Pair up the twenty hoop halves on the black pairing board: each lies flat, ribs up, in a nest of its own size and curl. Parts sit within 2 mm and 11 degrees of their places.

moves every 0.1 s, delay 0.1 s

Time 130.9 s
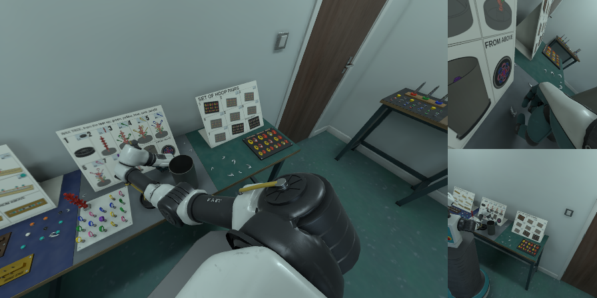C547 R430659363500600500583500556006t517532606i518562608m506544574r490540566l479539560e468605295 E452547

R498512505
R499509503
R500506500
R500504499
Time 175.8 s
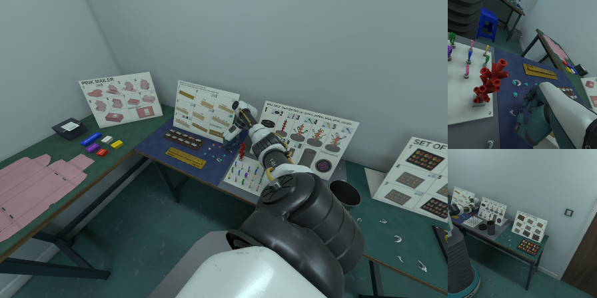C547 R509657400500600501411500455004t518533607i518561608m506543574r490540566l478539560e538594337 E452547

R500498485 B510491500
R500498484 B509491500
R500498485 B508491500
R501497487 B507492500
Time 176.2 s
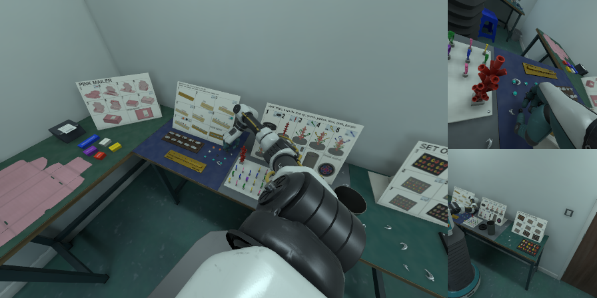C547 R510658394500600500411500455004t518533607i518561608m506543574r490540566l478539560e548597332 E452547

R501498490 B506495500
R500498493 B503497500
hold
R500497497
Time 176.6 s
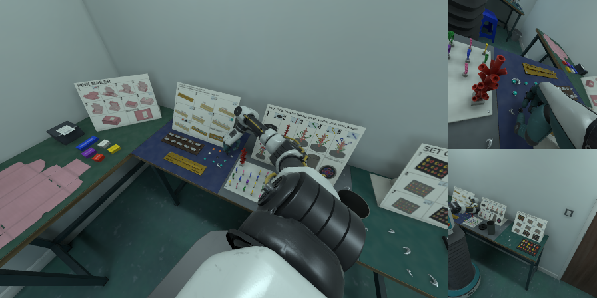C547 R510657391500600500411500455004t518533607i518561608m506543574r490540566l478539560e553597330 E452547

hold
hold
hold
hold
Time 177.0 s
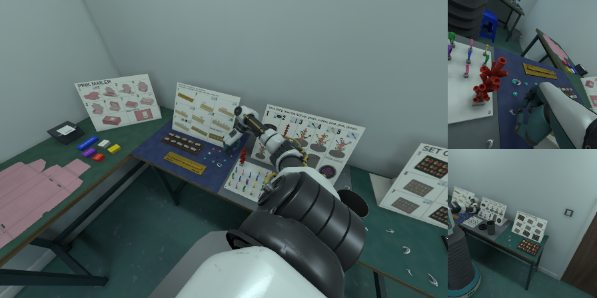C547 R510657392500600500411500455004t518533607i518561608m506543574r490540566l478539560e553597331 E452547

R499505499500498500500
R499512499500496500500
R499515499500495500500
R499514499500496499500
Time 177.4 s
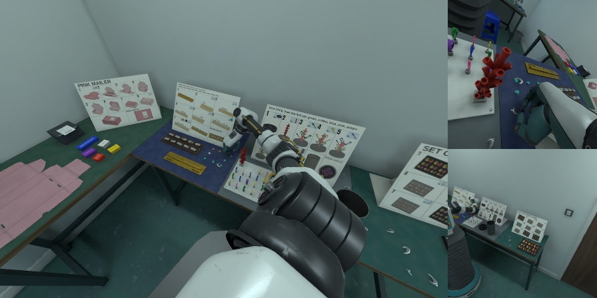C547 R510661392499600500412500452004t518533607i518561608m506543574r490540566l478539560e550598331 E452547

R499511498500497499500
R499508498
R500504498
R500502498
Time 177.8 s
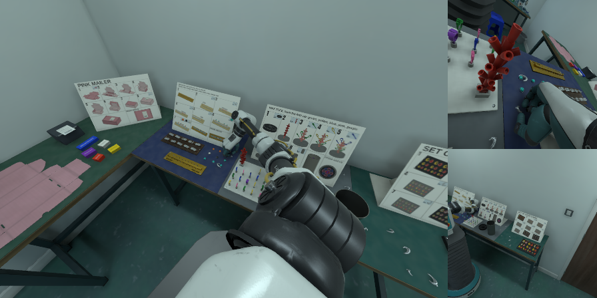C547 R509665392500600500414500449004t518533607i518561608m506543574r490540566l478539560e545600332 E452547

R500500498
hold
hold
Rt500505500i500495500
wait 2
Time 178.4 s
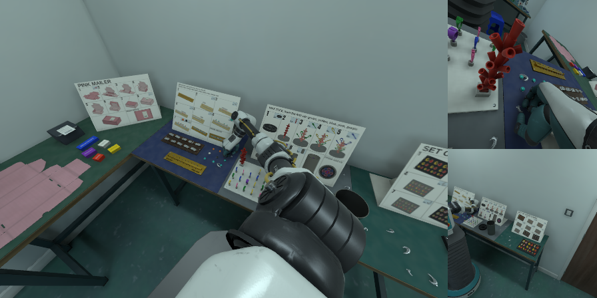C547 R509666392500600500414500449003t518533607i518561608m506543574r490540566l478539560e544600332 E452547

Ri501495500
Ri501495500
Rt500496500
Rt500498500i499500500
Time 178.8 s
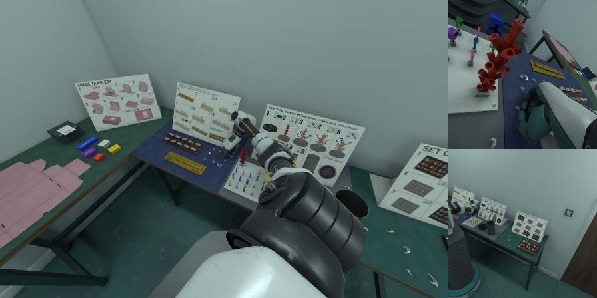C547 R509666392500600500414500449000t518538607i519556608m506543574r490540566l478539560e544600332 E452547

Rt500502499i500498499m500501499r500500499l500500499
Rt500505498i500497498m500500497r500500497l501500497
Rt500504498
Rm500500497r500500497
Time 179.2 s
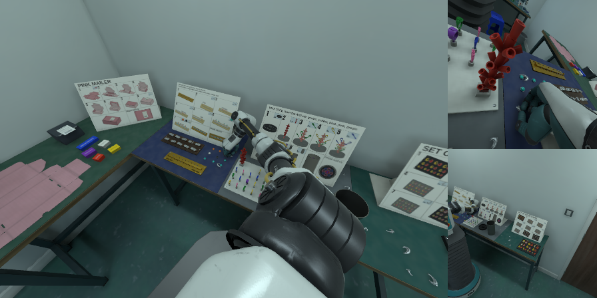C547 R509666392500600500414500449000t518538606i519553607m506543573r490540565l479539559e544600332 E452547

Rm500500497r500500497l500500497
Ri500498500m500500497
Rt500501500i500499501m500500497r500501498l500501498
Ri500499500
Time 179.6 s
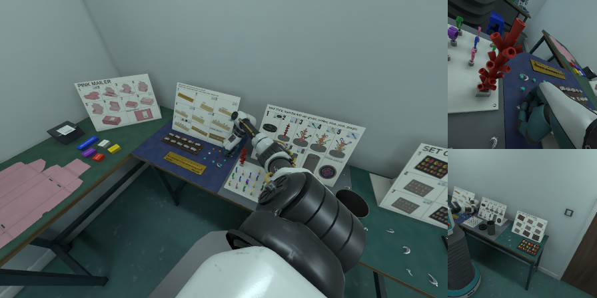C547 R509667392500600500414500449000t518538605i519553607m506543570r491540562l479539556e544600332 E452547

Ri500499500
Rt500502499r499501500
Ri500498500
hold
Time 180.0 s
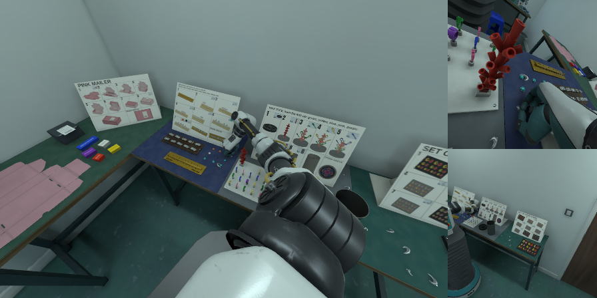C547 R509666392500600500414500449000t518538606i519552607m506543568r490541560l479540554e544600332 E452547

Rt500503499i500498499r500501499
Ri500497499m500501499l500501499
Rm500501498r500501498
hold
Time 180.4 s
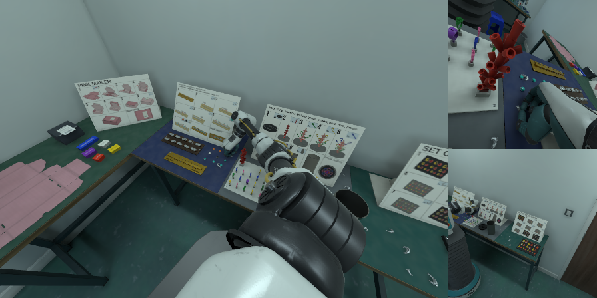C547 R509666392500600500414500449000t518538606i519552607m506544567r490542560l479540554e544600332 E452547

hold
R500497499
R500496499
R500493498
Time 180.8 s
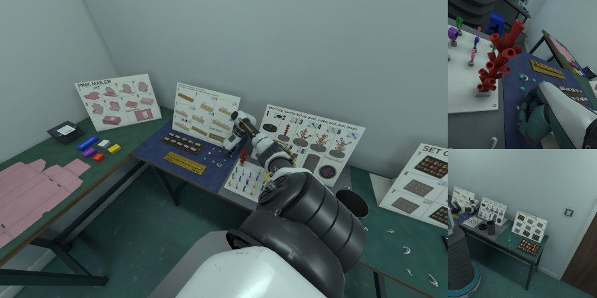C547 R509666392500600500414500449000t518538606i519552608m506544566r490542559l478541553e544600332 E452547

R500491498i500498499m500500501
R500488498r500499501l501500501
R499488498m500499502
hold
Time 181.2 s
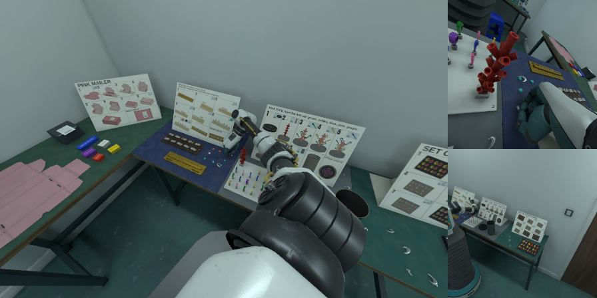C547 R509663392500600500414500449000t518538606i519552608m507544566r490542559l479541554e546599332 E452547

R500496498
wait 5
R500498499
hold
hold
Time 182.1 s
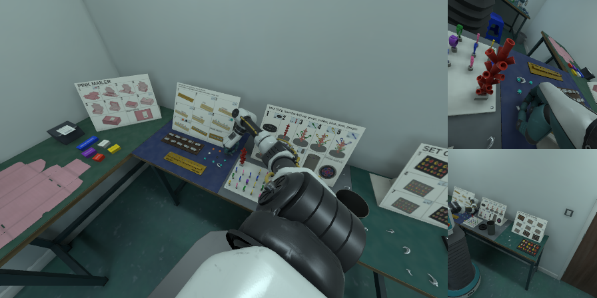C547 R509662392500600500414500449000t518538606i519552608m507543568r490541560l479541554e547599332 E452547

hold
R501489499
R502479498
R505466498
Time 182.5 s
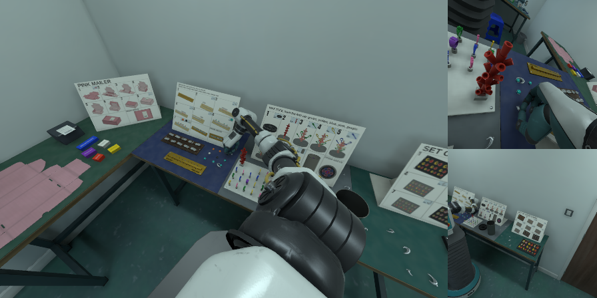C547 R510660392500600500414500449000t518538606i519552608m507543568r490541560l479541554e547599332 E452547

R507457497
R509451498
R510450497
R510448497
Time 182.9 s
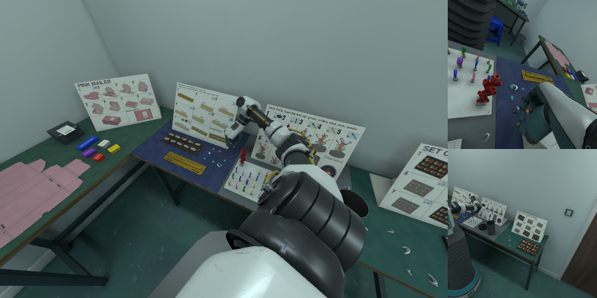C547 R513643392500600500414500449000t518538606i519552608m507543568r490541560l479541554e557591333 E452547

R509449497i501497498
R508454497m500501500
R507461498t501504498i501496497m500501499l500500499
R506470498t500503499i500497498
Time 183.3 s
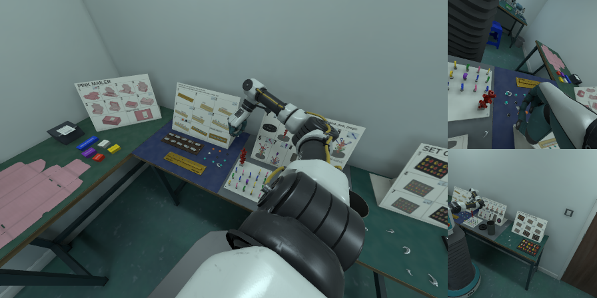C547 R516624391500600500414500449000t518538606i520552608m507544568r490541560l479541554e567576334 E452547

R504478498l500499500
R502487498m500500501
Rr500500501
hold
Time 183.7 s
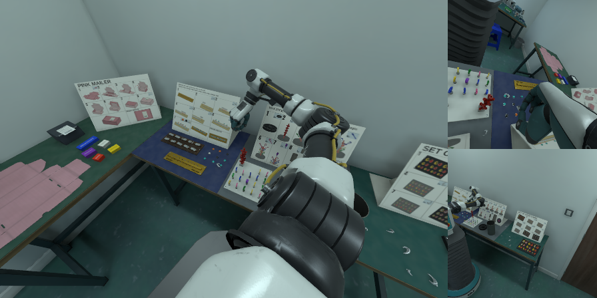C547 R518617391500600500414500449000t518538607i519552608m507544567r490541560l478540554e570568335 E452547

hold
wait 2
B498499497
B496496492
B493493486
